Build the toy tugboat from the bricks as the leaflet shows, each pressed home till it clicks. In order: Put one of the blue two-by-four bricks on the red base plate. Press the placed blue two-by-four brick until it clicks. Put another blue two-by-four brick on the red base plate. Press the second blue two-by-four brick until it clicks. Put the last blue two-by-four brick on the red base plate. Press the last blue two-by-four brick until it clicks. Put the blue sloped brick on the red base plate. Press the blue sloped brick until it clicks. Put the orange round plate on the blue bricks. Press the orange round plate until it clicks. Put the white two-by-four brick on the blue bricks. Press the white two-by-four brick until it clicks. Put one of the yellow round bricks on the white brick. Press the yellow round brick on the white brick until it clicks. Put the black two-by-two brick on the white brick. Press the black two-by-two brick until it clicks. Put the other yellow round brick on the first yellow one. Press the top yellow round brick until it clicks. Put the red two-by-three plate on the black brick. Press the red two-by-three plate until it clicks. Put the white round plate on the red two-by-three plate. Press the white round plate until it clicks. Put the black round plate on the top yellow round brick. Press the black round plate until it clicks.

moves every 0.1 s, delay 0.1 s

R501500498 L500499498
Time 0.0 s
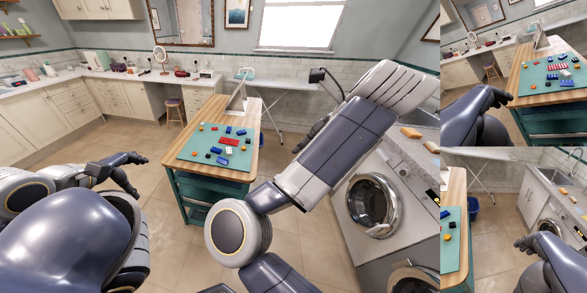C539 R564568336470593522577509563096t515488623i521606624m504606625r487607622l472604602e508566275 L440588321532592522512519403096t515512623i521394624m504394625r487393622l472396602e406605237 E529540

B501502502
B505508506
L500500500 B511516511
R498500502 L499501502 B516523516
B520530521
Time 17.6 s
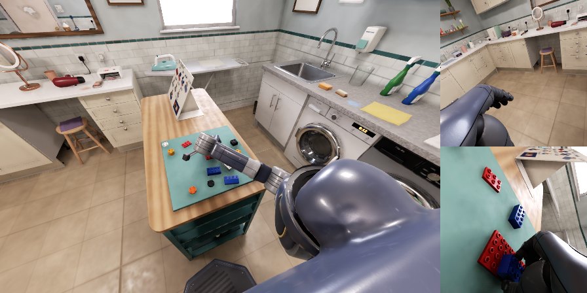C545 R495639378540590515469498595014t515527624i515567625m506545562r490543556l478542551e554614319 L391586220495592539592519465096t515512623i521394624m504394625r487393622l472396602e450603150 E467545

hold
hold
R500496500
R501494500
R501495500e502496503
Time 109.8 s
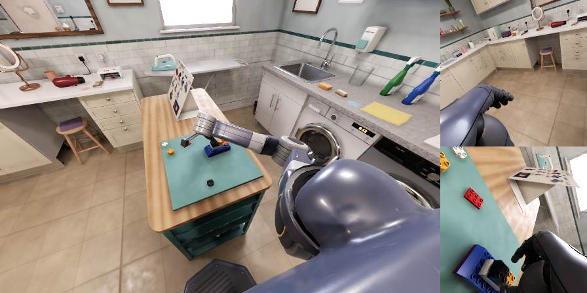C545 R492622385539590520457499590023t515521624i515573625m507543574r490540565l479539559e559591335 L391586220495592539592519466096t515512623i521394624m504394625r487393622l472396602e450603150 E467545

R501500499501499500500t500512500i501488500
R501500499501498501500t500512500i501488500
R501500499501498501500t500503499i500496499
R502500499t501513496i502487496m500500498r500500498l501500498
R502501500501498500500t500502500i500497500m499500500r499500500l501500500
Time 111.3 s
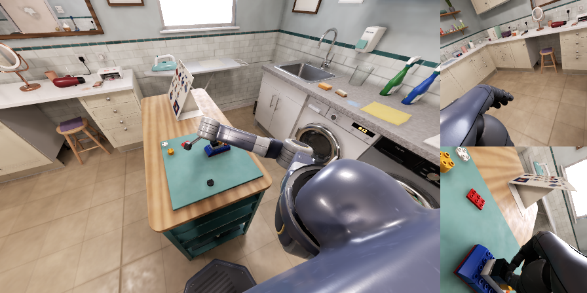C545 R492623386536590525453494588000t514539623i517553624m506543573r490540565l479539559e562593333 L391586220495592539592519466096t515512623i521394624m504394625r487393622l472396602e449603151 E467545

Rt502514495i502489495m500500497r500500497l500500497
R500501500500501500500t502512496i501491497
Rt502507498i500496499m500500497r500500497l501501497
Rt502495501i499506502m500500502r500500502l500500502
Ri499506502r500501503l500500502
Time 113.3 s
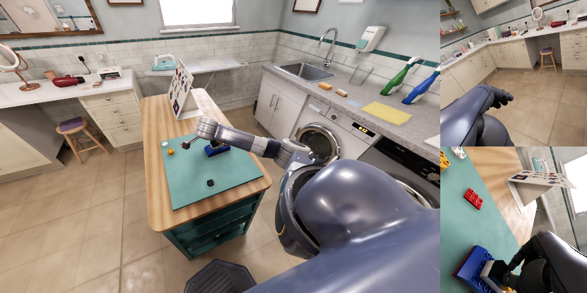C545 R492623385537590524456494589000t517536625i516556625m506543574r490540566l479539560e560593333 L391586220495592539592519465096t515512623i521394624m504394625r487393622l472396602e449603150 E467545

Rt498500499i499502501
R501499499
Ri500501500
Rt499500500
R501500500
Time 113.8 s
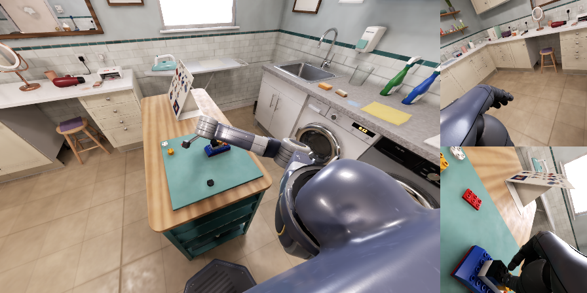C545 R492622386537590524455494589000t516536624i516557625m506543574r490540566l479539560e560592334 L391586220495592539592519466096t515512623i521394624m504394625r487393622l472396602e449603150 E467545

R501500500
hold
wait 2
R500501500498501500500
R500503500496501499500
R499506499
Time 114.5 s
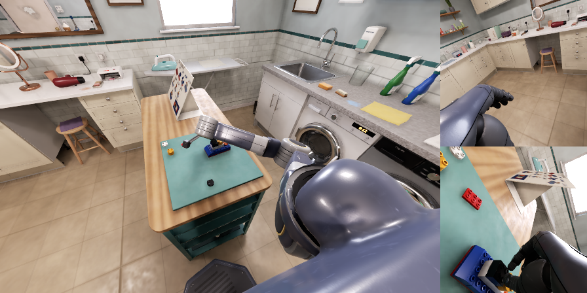C545 R492623386537590523456495590000t515536625i516557625m506543574r490540566l479539560e560593334 L391586220495592539592519466096t515512623i521394624m504394625r487393622l472396602e449603150 E467545

R500509499
R500511499e500502499
R501514499
R501513500
R501512500t503500500i500499500
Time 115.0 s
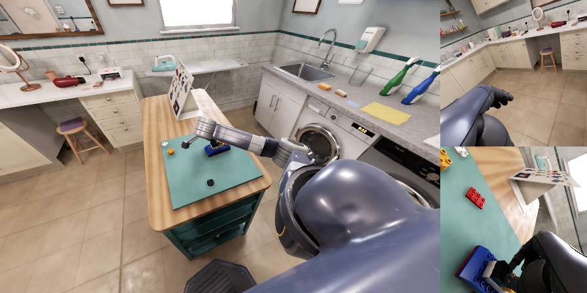C544 R491625387538590522456496590000t513536624i516558625m506543574r490540566l479539560e559593335 L391586220495592539592519466096t515512623i521394624m504394625r487393622l472396602e449603151 E467545

R502502500
R503492500t504500500
R503490500499500500500t503500500i500498500
Rt501500500
Rt499500500
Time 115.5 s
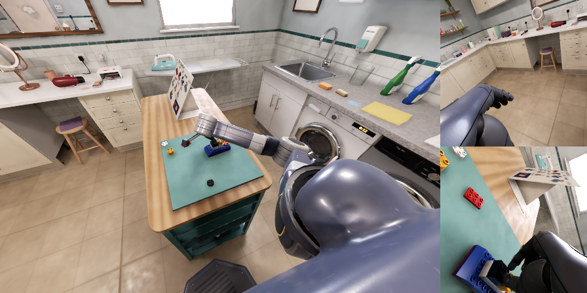C545 R492622386538590520456498590000t516536624i516557626m506543574r490540566l479539560e559591334 L391586220495592538592519465096t515512623i521394624m504394625r487393622l472396602e449603149 E467545

hold
hold
Rt499500500i500501500
R496494499500500501500t499492500i499508500
R488484499499501503500t499484500i499517500
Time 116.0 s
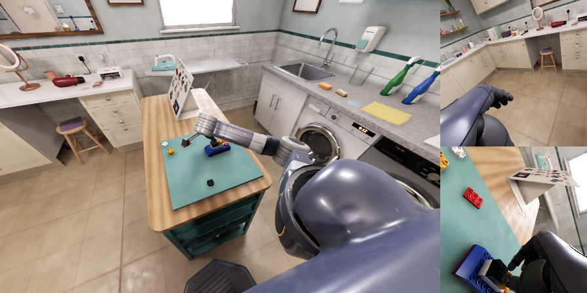C545 R492622386538590520456498590000t515536624i516557626m506543574r490540566l479539560e559591335 L391586220495592539592519465096t515512623i521394624m504394625r487393622l472396602e449603150 E467545

R477482498496502508500t500482500i499519500
R465486498493502514500t500487500e479496507
R458493498491503518500e477500505
R455499498491503520500e476505502
R455504497491503521500
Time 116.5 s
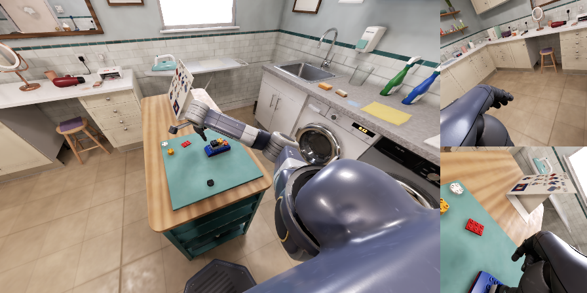C545 R476616385520597510460499592028t515518624i515577626m506543574r490540566l479539560e549590338 L391586220495592539592519466096t515512623i521394624m504394625r487393622l472396602e450603150 E467545

R456507497492504521500
R457511497492504521500
R458515498492503521500
R461520498493503520500
R464524498494503519500e490519488
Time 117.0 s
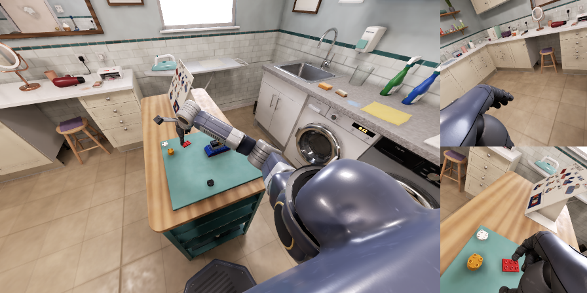C545 R450621383481598493467500594029t515517624i515577626m506543574r490540566l479539560e538597335 L391586220495592539592519466096t515512623i521394624m504394625r487393622l472396602e450603150 E467545

R473526498496502515500e493516489
R484525498498502510500
R493518499499501505500
R499508499
hold
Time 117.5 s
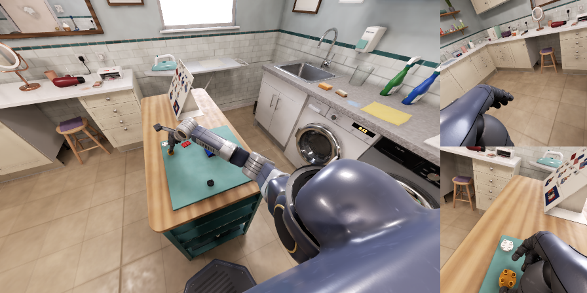C545 R436634382459590487470501595029t515517624i515577626m506543574r490540566l479539560e534606329 L391586219495592539592519466096t515512623i521394624m504394625r487393622l472396602e450603150 E467545

hold
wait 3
R500498499
hold
hold
hold
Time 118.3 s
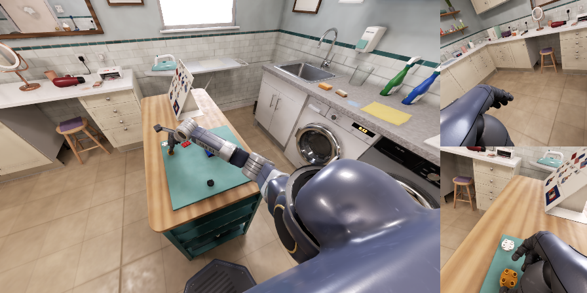C545 R435634382459590487470500595029t515517624i515577626m506543574r490540566l479539560e534606329 L391586220495592539592519466096t515512623i521394624m504394625r487393622l472396602e450603150 E467545

R502505498500500501500t500506500i500494500
R503511497
R503511497501499501500i500494500
R502508499t500504500i500493500
R501505500500500500500t500504500i500493500
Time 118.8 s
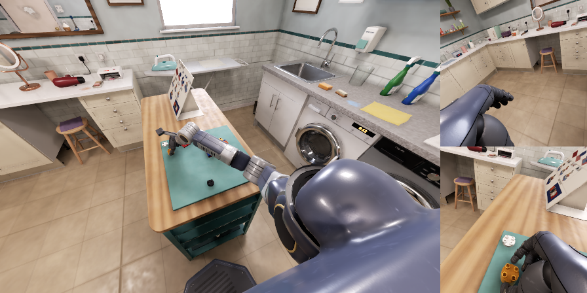C545 R436638381457590487469499595020t515522624i515571626m506543574r490540566l479539560e535608327 L391586220495592539592519466096t515512623i521394624m504394625r487393622l472396602e450603150 E467545

Rt500504500i500493500
Rt501500500i500497499
Rt501510498i502488497m500500499r500500499l500500499
Rt502519494i503480493m500500497r500500497l501500497
R501497499t502527491i504475490
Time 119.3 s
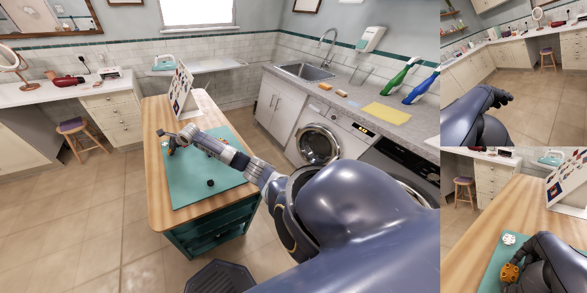C545 R436639381458590487469500595015t515524624i515566625m507543573r490540565l479539559e535609327 L391586220495592539592519466096t515512623i521394624m504394625r487393622l472396602e450603150 E467545

R501485499m500500497r500500497
R501475499i505475491m500500497r500500497l501500498
R501482499m500500497l500500498
R501493500i504475491m500500497r500500497l500500498
Rt503525492i500474490m500500497r500500497l500500498
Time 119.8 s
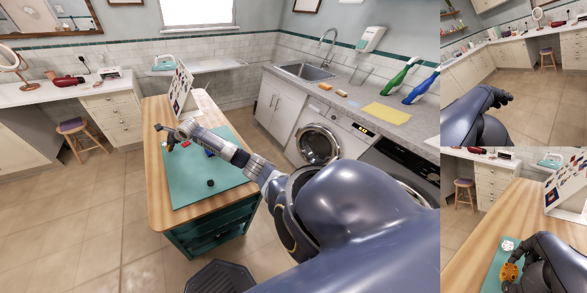C545 R436632381458590487470499595014t514526624i520566626m507544568r491540561l479539555e535607329 L391586220495592539592519466096t515512623i521394624m504394625r487393622l472396602e450603150 E467545

hold
R502499499t506525492m500500497r500501497l500501498
R511494501e509498502
R523488502
R535484504499500500500m500501498r499501499l500501499
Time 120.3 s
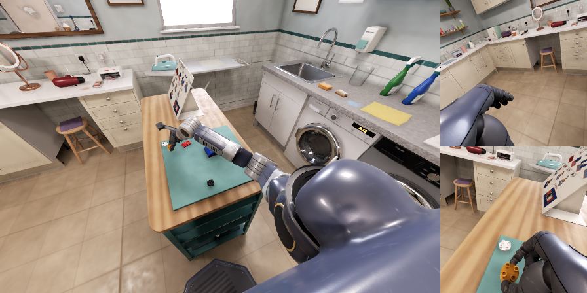C545 R441629382458590487470499595014t516525624i515566625m507544564r491541557l479540552e539606329 L391586220495592539592519465096t515512623i521394624m504394625r487393622l472396602e450603150 E467545

R544484505499501499500
R548485506499501499500
R549486506498501499500i504475491r500502499l500501499e530500495
R550487506e530498495
R551488506499500498500
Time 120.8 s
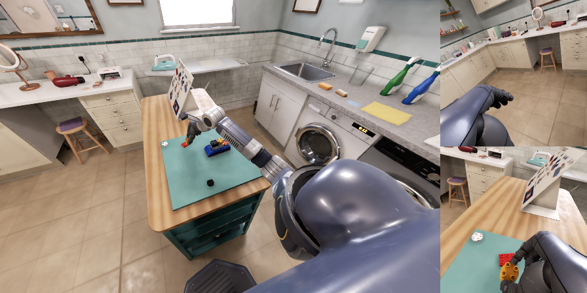C545 R464622385459590486472502596015t516525624i516566625m507545563r490542556l478542551e551607327 L391586220495592539592519466096t515512623i521394624m504394625r487393622l472396602e450603150 E467545

R551490506499501498500
R550491506498501499500
R549494506498500499500
R545497506499500499500e521498490
R535502504
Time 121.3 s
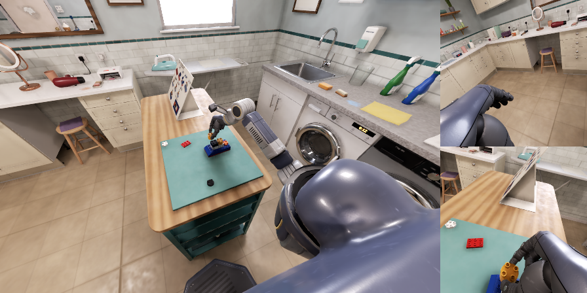C545 R494617389460590484473505596015t516525624i516566625m507545563r490543556l478542551e567608320 L391586220495592539592519465096t515512623i521394624m504394625r487393622l472396602e449603150 E467545

R524506502
R512508501
R503506500500501499500
R500503499
hold
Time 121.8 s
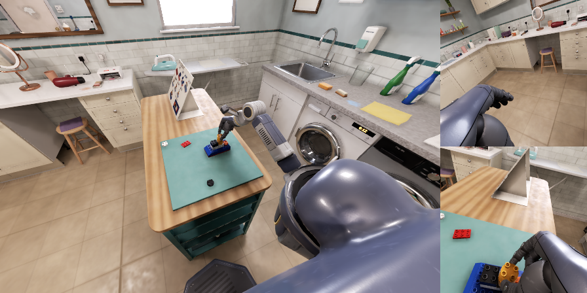C545 R501621390461591484474505596015t516525624i516566625m507545563r490543556l478542551e569609317 L391586220495592539592519465096t515512623i521394624m504394625r487393622l472396602e449603150 E467545

R500500499t501525492
hold
hold
hold
hold
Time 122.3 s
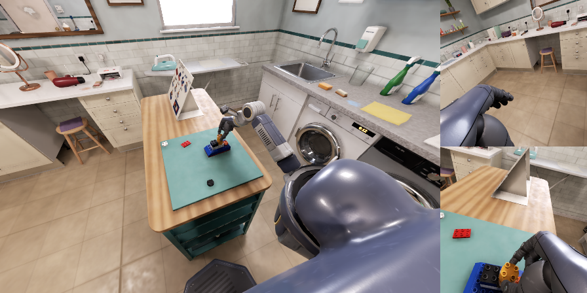C545 R500621390461591484474505596015t516525624i516566626m507545563r490543556l478542551e569609317 L391586220495592539592519465096t515512623i521394624m504394625r487393622l472396602e449603150 E467545

R500499499
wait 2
R500499499503489502500
R499499499506480503500
R500502499504485502500
R500504499
hold
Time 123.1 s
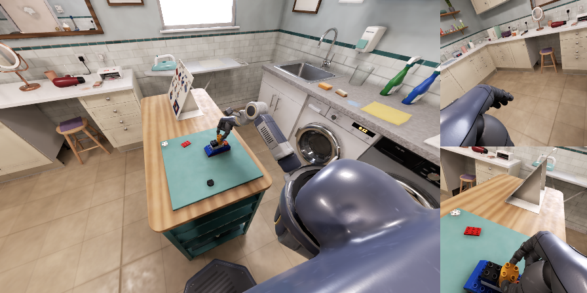C545 R500621390462591482455500589015t516525624i516566626m507545563r490543556l478542551e569609317 L391586220495592539592519465096t515512623i521394624m504394625r487393622l472396602e449603150 E467545

hold
Rt502519495i502480494
Rt501507499i501493499
R500499499t500499500i500501500
R500497499t500498500i501502500
R500489499t500497500i500503500
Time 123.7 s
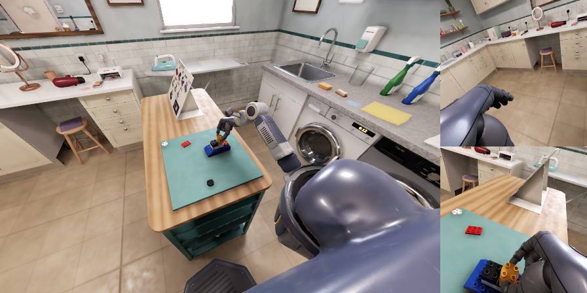C545 R500622390462591481455499589017t515524624i516567626m507545563r490543556l478542551e569609317 L391586220495592539592519466096t515512623i521394624m504394625r487393622l472396602e449603150 E467545

R500481499500499501500t500496500i500503500
R500485498t500495500i500506500m500499505r500498504l501498502
R501494499500500500500t500497500i500504499m500498507r500499503l500499502
R501499499t500499500m500499509r500498507l501498506
Ri499501500r500500504l500499503
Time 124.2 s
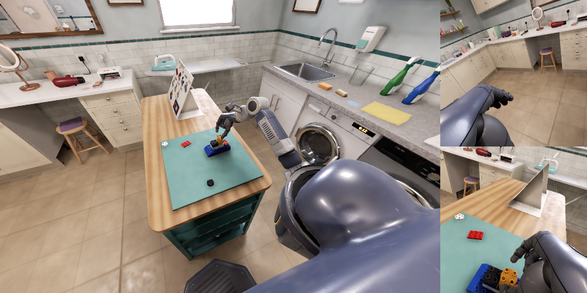C545 R500616390462590481454499589024t515519624i516574625m507543568r490542559l478541553e569607319 L391586220495592539592519466096t515512623i521394624m504394625r487393622l472396602e449603150 E467545

Rm500501504r500499503l501498503
Rr500500502l500499503
Rt500509500i500492500m499500502r500499504l500500504
R501500499501501500500t500512500i501487500
Rt500511500i501486500m500500501
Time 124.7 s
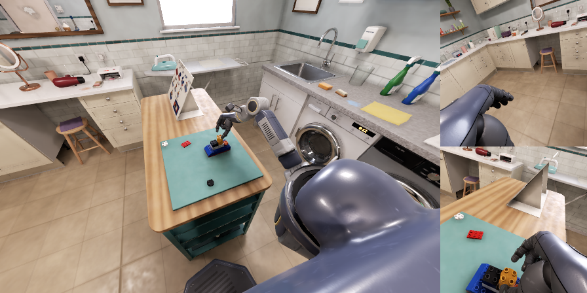C545 R500616390462590481454500589023t515521624i515573626m506543574r490541564l478539558e569607319 L391586220495592539592519466096t515512623i521394624m504394625r487393622l472396602e449603150 E467545

R501500499501501501500t500511500i500493500
R500500499502501501500t500503500i500494499
Rt500503500e503500497
R501500498501501500500t500502499i501495499
R502500498501501500500t501511496i502488496m500500498r500500498l501500498
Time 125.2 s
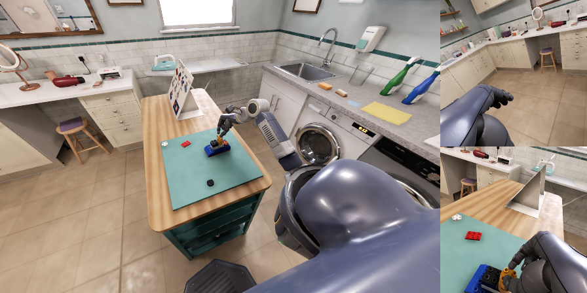C545 R500617390461591484456497590002t515534624i516558625m507543574r490540566l478539560e570608317 L391586220495592539592519465096t515512623i521394624m504394625r487393622l472396602e449603150 E467545

R501500499501501500500t500503499i500498499m499500500r500500499l501500500
R501500499501501500500t501511497i502491497m500500498r500500498l500500498
R500502498501501500500t501510497i502492497m500500497r500500497l500500497
R500505498t502517493i503484493
R501507499t499496501i498504501m500500502r500500502l500500502
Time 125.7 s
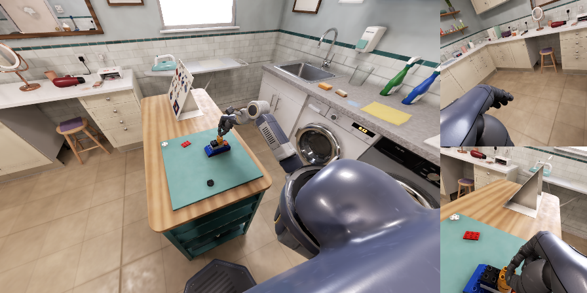C545 R500618390461591486458495591000t516541622i518551624m506544571r490540563l479539557e570610316 L391586220495592539592519465096t515512623i521394624m504394625r487393622l472396602e449603150 E467545

R501507500t499495502i498506502r500500502l500500502
R501509500500500500500t499494502i499506502m500500502r500500502
R501512500t498494502i499506502m500500501r500500501l500500501
R502513500
Rt497493503i499506502
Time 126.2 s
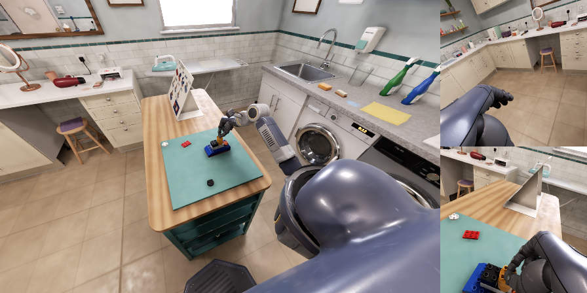C545 R501620391459591488458494591000t517541623i517555625m506543574r490540565l478539559e570611315 L391586220495592539592519466096t515512623i521394624m504394625r487393622l472396602e449603151 E467545

R499506500t496492503
R498497499t495490503i498506502
R498489499t495489503
R499485499t497494501i500499500
R500487498t501502499
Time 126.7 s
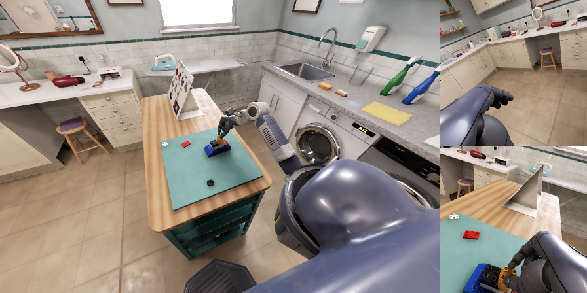C545 R500618390460591486458495591004t514533626i515560627m506543574r490540566l478539559e570610315 L391586220495592539592519465096t515512623i521394624m504394625r487393622l472396602e449603150 E467545

R500493498t502504499i501497499
hold
Ri500499499
hold
R501499499
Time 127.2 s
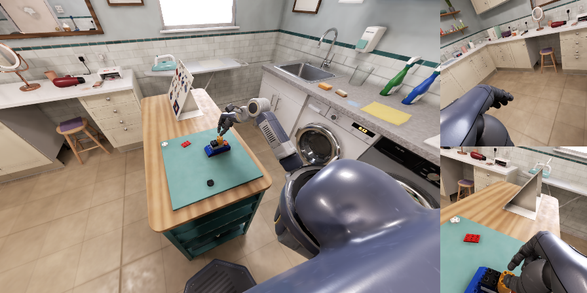C545 R500615390460591487458495591000t515536625i516557626m506543574r490540566l478539559e570608317 L391586220495592539592519466096t515512623i521394624m504394625r487393622l472396602e449603150 E467545

hold
R502499499
hold
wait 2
Rt500499500i499503501
Rt500489502i499515503
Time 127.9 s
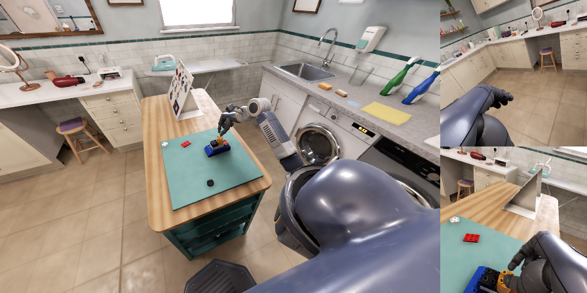C545 R501615390460591486458495591000t515536625i516557625m506543574r490540566l478539559e570608317 L391586220495592539592519465096t515512623i521394624m504394625r487393622l472396602e449603150 E467545

Rt500472502i498532502
Rt500460499i498540498
Rt500463496i500533495
Ri501519496
hold
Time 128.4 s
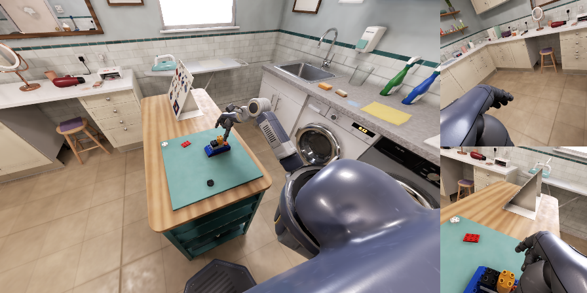C545 R501615390460591486458495591064t515494625i514601625m506543574r490540566l478539559e570608317 L391586220495592539592519466096t515512623i521394624m504394625r487393622l472396602e449603150 E467545

hold
hold
R492499501501499499500t500513502i500492502
R482499503501498498500t500516500i500488502
R475502504501497496500t500515498i500488501e492491515
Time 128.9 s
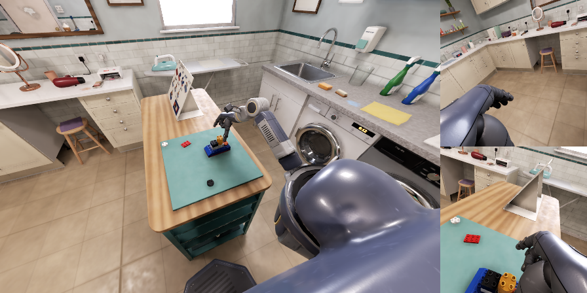C545 R498615390461591487457495590063t515494624i515601625m506543574r490540566l478539559e569608318 L391586220495592539592519466096t515512623i521394624m504394625r487393622l472396602e449603150 E467545

R471505505502496495500t500510493i500488495e489490516
R471508505503495494500t501511485i500489489e485491515
R471510504503495493500t501510486i501488483e484491515
R472511504504495493500t500504491i501491487
R472512504504494493500t500503496i500497493
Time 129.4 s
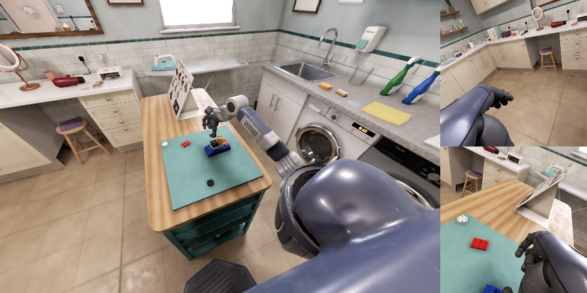C545 R481620394475596488448497585031t516515609i516578609m506543574r490540566l478539559e560601328 L391586220495592539592519466096t515512623i521394624m504394625r487393622l472396602e449603150 E467545

R473513504504494493500t499502498i500499498
R473514504504494493500t500502498
R474514504504494494500
R475515504505495494500t501500500
R475517504505495493500
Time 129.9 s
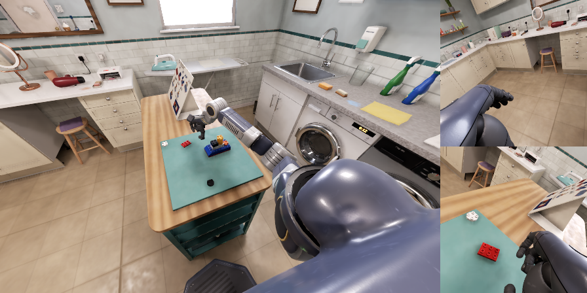C545 R468627396488599492439499579028t516517606i516577607m506543574r490540566l478539559e551598333 L391586220495592539592519466096t515512623i521394624m504394625r487393622l472396602e449603150 E467545

R475518503505494494500
R477519503504495495500
R480519503504496495500
R486517502503497497500
R491513501e491499500
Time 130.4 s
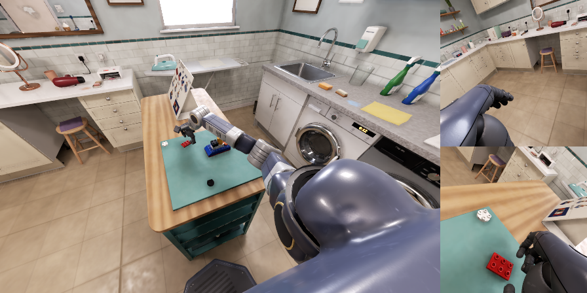C545 R455639399500600499431500572028t516517607i516577607m506543574r490540566l478539559e537596336 L391586219495592539592519466096t515512623i521394624m504394625r487393622l472396602e450603150 E467545

R497507500501500500500e496498501
R500502499
hold
R501499499500500500500
R501500500t501505500i501496500
R501506500t501506500i501495500
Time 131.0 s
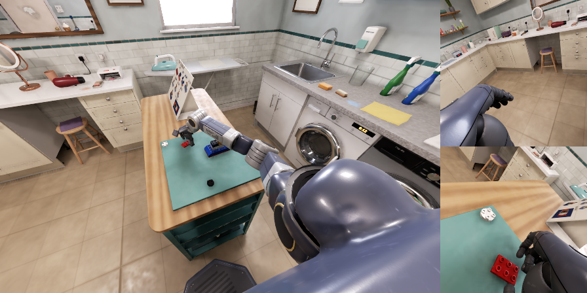C545 R454641399500600500431500572028t516517607i516577607m506543574r490540566l478539559e536596336 L391586219495592539592519466096t515512623i521394624m504394625r487393622l472396602e450603150 E467545

R501512500i501495500
R501509499i500495500
Ri500495500
Ri500495500
Rt499496499i500495500
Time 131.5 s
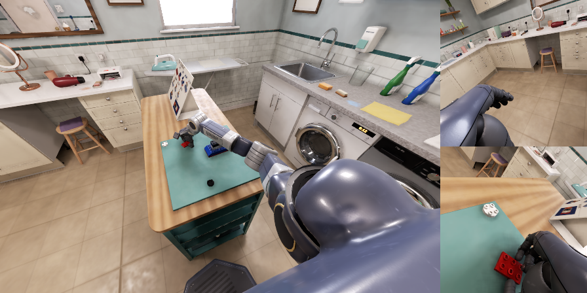C545 R454645399500600500431500572018t517523607i517569608m506543574r490540566l478539559e536598335 L391586219495592539592519465096t515512623i521394624m504394625r487393622l472396602e450603150 E467545

R501499500i500495500
Rt499497500i500495500
Rt500498500i501495500
R501499499500499500500i501495500
Rt500501500i500499499
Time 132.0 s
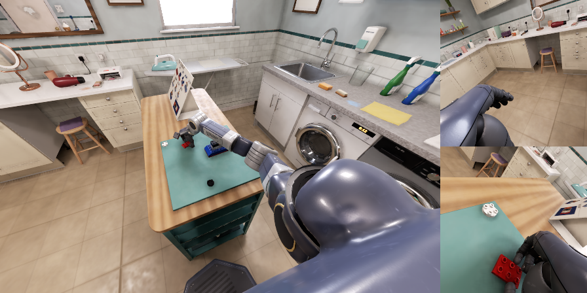C545 R454645399500600500431500572019t516519606i518563608m506543574r490540566l478539559e536597335 L391586219495592539592519466096t515512623i521394624m504394625r487393622l472396602e450603150 E467545

Rt500504499i500498498m500500498r500500498l501500499
R501498499m500500497r500500497l501500497
R500495500t500504499i501496498m500500497
R500486500t500504499i501494498m500500497r500500497
R501480499t500504499m500500497r500500497l500500498
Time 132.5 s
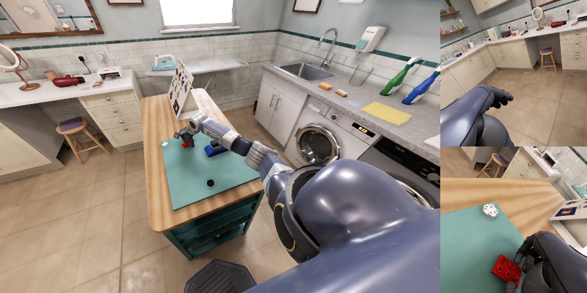C545 R454644399500600500430500572018t517521606i518563608m506543572r490540563l479539557e536597335 L391586219495592539592519466096t515512623i521394624m504394625r487393622l472396602e450603150 E467545

R501485499t500505498i501492497m500500497l500500498
Rm500500497r500500497l500500498
Rt500505497i502491495m500500497l500501498
hold
Rt499505497i502491496m500500497r499501498l500501498
